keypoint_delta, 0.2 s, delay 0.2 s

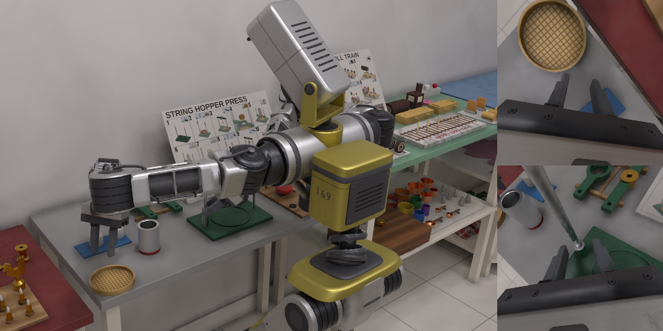R -92 782 1402, -74 67 9, 12 0 99, 42. L -349 810 1220, -8 97 -25, -96 0 29, 36. Base. Camera 854, 1 42 91, 100 -3 0

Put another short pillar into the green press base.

R530420502496500533518501528 L559500455518500481523500518 B500500500
